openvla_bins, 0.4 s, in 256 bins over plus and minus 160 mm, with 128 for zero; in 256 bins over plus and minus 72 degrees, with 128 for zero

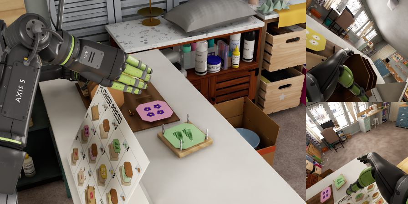R -66 -77 850, 28 13 95, 91 28 -30, 96, tips 15 -12 123, 21 106 124, 4 106 125, -13 107 122, -28 104 102. L -192 -64 1547, 36 56 -75, -93 21 -29, 96, tips 15 33 111, 21 -125 112, 4 -125 113, -12 -126 109, -30 -122 87. Base. Camera 870, -4 -84 -54

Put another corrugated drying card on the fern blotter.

128 128 128 128 128 128 255 128 128 128 128 128 128 128 128 128 128 128 128 128 128 128 127 127 128 127 127 128 255 129 125 130 128 130 130 127 131 130 128 132 131 128 136 135 128 128 128
